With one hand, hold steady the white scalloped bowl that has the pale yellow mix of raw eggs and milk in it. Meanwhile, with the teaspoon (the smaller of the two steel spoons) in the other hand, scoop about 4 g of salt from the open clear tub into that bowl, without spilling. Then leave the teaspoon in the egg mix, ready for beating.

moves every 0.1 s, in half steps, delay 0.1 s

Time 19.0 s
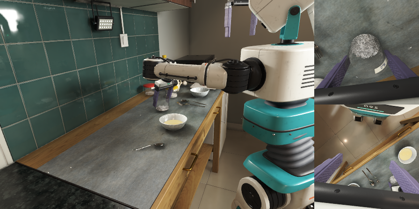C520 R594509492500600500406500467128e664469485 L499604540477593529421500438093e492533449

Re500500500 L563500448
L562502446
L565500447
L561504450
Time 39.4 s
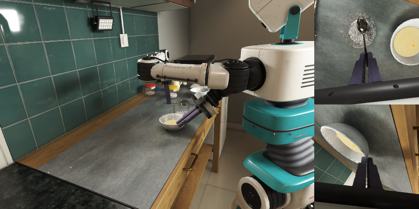C520 R517604461420559491539541417005e624534511 L509595514513599500500500400008e488533440

L477476482501498478500
L469464458501498491500
L463466434499496496500
L460478418499494498500
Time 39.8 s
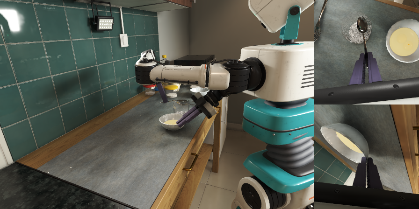C520 R517604461420559491539541417005e624534511 L504590510530596501501501400008e486534435

L459496415499494498500
L460508417499496496500
L464520423497496497500
L469528432497496499500
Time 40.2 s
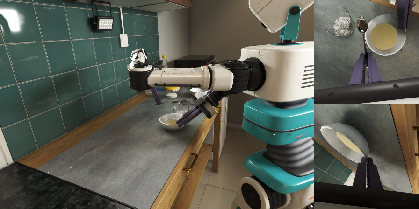C520 R517604461420559491539541417005e624534511 L495588492531595503505501400008e483535417

L476530447499496498500
L480528460
L487520473
L493512485
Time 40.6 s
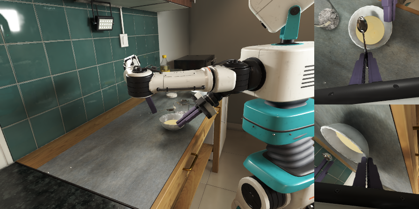C520 R517604461420559491539541417005e624534511 L489594480533595503508500400008e483538405

L498506494
L499502498
hold
hold
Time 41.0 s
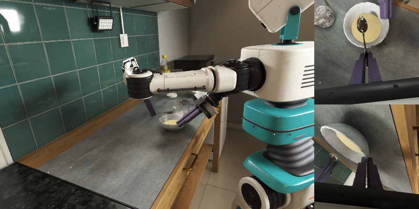C520 R517604461420559491539541417005e624534511 L488596478532595503508500400008e483538403

L498496501499498503500
L498494501497498509500
L501488502494500519500
L503484501491500524500
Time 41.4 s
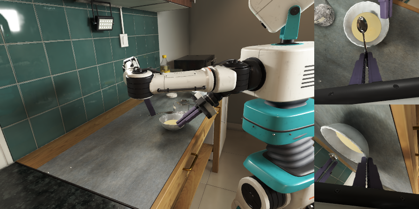C520 R517604461420559491539541417005e624534511 L487596478529596502509499400008e483538403

L502482499489500529500
L504480499487500532500
L506480500488498534500e499486530
L506480500488496534500e499480530
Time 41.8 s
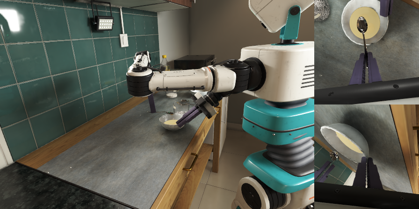C520 R517604461420559491539541417005e624534511 L488592478508600495510494401008e483536407

L509480501490496533500e500486538
L513480500490498533500e501488540
L515480499488496534500
L515480501488496534500
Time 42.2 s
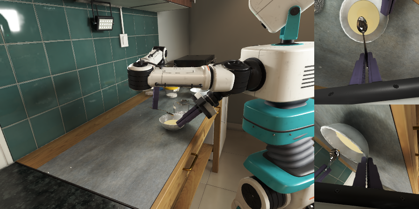C520 R517604461420559491539541417005e624534511 L490587478483598487514489402008e483533415

L518484503490496533500e510470556
L518484503490494533500e515452556
L520482502492494532500e521440558
L522486501492494532500e529436562
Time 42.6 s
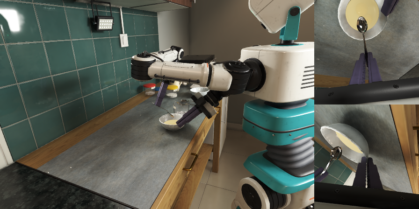C520 R517604461420559491539541417005e624534511 L494583478459589478522486403008e485526427

L522488501492494534500e537440568
L522488501492494534500e545444571
L524490503492492532500e553450577
L526492502494492532500e556458574
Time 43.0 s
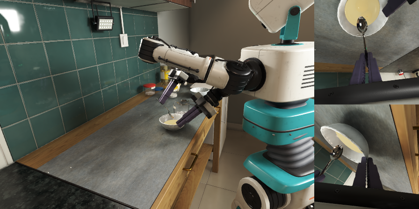C520 R517604461420559491539541417005e624534511 L498580479438573471529488405008e493513442

L522494501496494525500e549470559
L515496499496496518500e537482542
L506498500e520492521
L503498503e508496506
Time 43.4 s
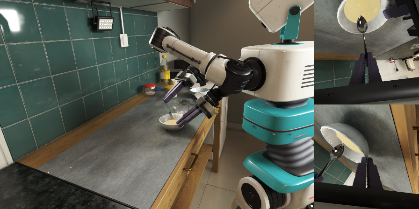C520 R517604461420559491539541417005e624534511 L503579479427559466536491407008e504506455

L503484516503500495500e512480498
L507468534504500492500e522462497
L511454553508500485500e525456492
L514448567511502477500e515466489
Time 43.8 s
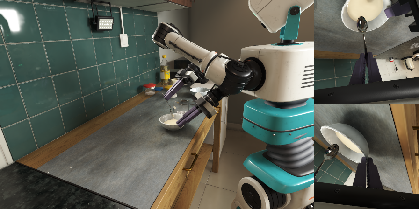C520 R517604461420559491539541417005e624534511 L504575482428560466536491407008e507502456

L508456563516502473500
L503474554518502473500
L511500564519500475500
L521520577518500479500
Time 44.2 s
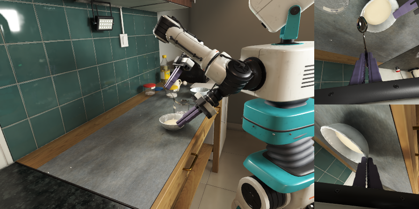C520 R517604461420559491539541417005e624534511 L506567496441576473534494406008e507497452

L524528572515500487500
L520524552510500492500
L511514528505500496500
hold
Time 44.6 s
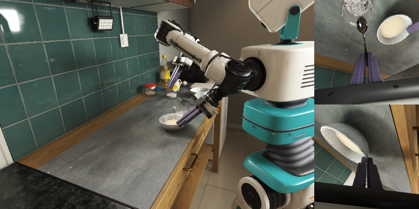C520 R517604461420559491539541417005e624534511 L510571510451585481535499406008e509501457

L500502500
hold
hold
hold
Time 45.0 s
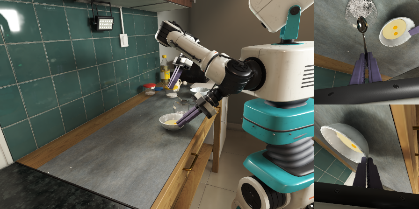C520 R517604461420559491539541417005e624534511 L511572511451585482534500406008e509501458

L499506503499500503500
L500514506497500505500
L501528515497500509500
L500540519495500516500e530516540
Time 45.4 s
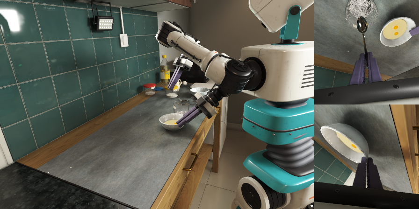C520 R517604461420559491539541417005e624534511 L511573512450584481534499406008e510502459

L502546518492500522500e542520551
L506546519491502524500e547526554
L509540514492502522500
L507532508495502516500
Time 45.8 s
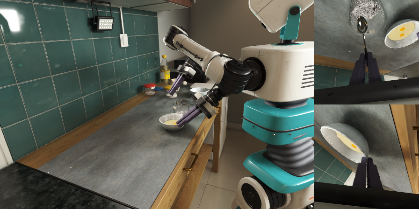C520 R517604461420559491539541417005e624534511 L511583516438575477535499406008e519507470

L504528505
L503526501502500499500
L501520502505502490500
L503514503507504483500
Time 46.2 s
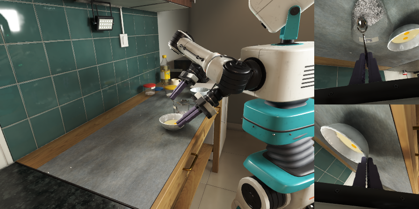C520 R517604461420559491539541417005e624534511 L513589517432570476534500406008e523511475

L506512504506508481500
L509512508506510481500
L509510509504514482500
L507508508503518484500
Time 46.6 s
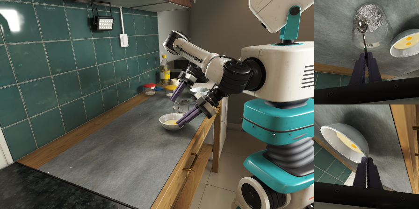C520 R517604461420559491539541417005e624534511 L514592518441579483529500404008e517511471

L508506510501526489500
L508504512500532494500e488488483
L508502512501536497500
L508500512502536499500
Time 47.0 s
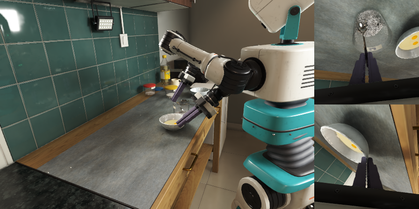C520 R517604461420559491539541417005e624534511 L515594520446584494510500401008e512510466

L507500508499532498500
L506502504499526496500
L504502501499520496500
L503502497499516496500
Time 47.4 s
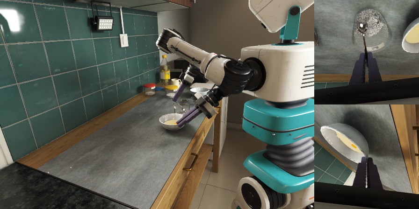C520 R517604461420559491539541417005e624534511 L517594522447585507486500401008e509508463

L500504494499512496500
L500504494498510494500
L503502497497506492500
L504500501497502492500
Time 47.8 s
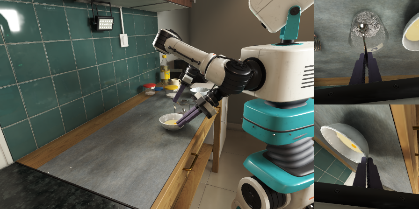C520 R517604461420559491539541417005e624534511 L517595521451587512476500403008e506509459

L501500504499500490500
L497498503497498486500
L491496503496500480500
L489496504494500475500
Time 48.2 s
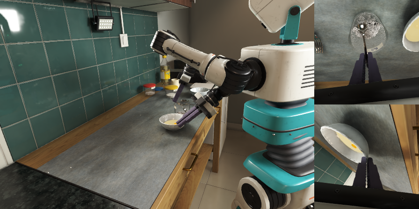C520 R517604461420559491539541417005e624534511 L517594522458590510475500403008e504510457

L486498503492500469500e477512476
L487500504491500467500
L487500504493500466500
L486502503492500465500
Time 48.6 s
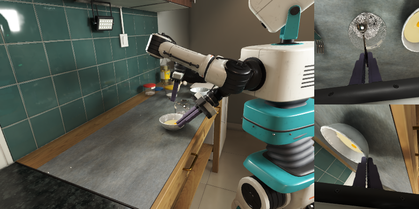C520 R517604461420559491539541417005e624534511 L515594522479598505475499403008e499513452

L488504502492500463500
L491504503492500463500
L490502501492500465500
L487498498491498467500
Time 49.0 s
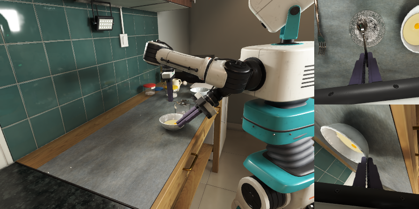C520 R517604461420559491539541417005e624534511 L512594523507600498475500403008e495519451

L478486486493496473500
L472472473496494482500
L465468446499490490500
L462472424499484496500e466488418
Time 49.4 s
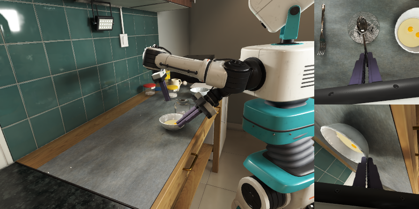C520 R517604461420559491539541417005e624534511 L508592520527596494477500403008e493523449

L460482412499482498500
L460490412497482497500
L460504412497482497500
L460514412497482499500
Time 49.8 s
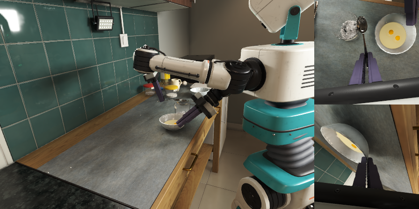C520 R517604461420559491539541417005e624534511 L499587503530595498490501400008e486523430

L465522419499482498500
L470528430499484498500
L477530442497488499500
L482526458497492499500
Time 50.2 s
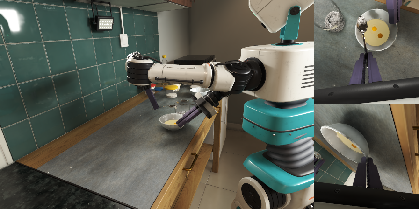C520 R517604461420559491539541417005e624534511 L491592485532595502504501400008e483530410

L487518473499494498500
L494510483
L497504492
hold
